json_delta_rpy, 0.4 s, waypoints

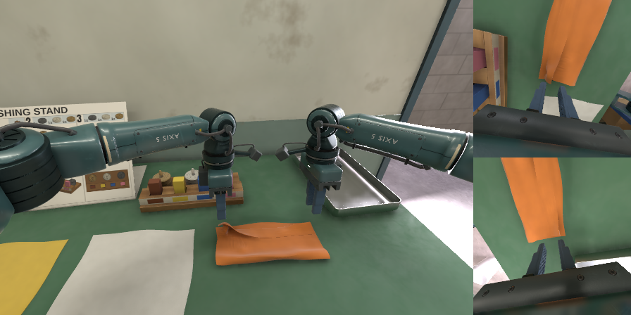R 489 -236 91, -14 -1 -99, 99 0 -14, 25. L 497 -10 88, -15 0 -99, -99 -1 15, 25. Base. Head -6 31. Camera 119 -9 465, 85 -9 -52, -10 -99 0

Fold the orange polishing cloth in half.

{"right": {"position": {"x": -1.8, "y": 6.5, "z": 0.9}, "rotation": {"roll": -0.6, "pitch": -1.9, "yaw": -3.8}, "grip": 0.15}, "left": {"position": {"x": -8.7, "y": 16.0, "z": 6.4}, "rotation": {"roll": 0.3, "pitch": -2.4, "yaw": 0.0}}, "head": {"pan": 0.0, "tilt": 0.1}}
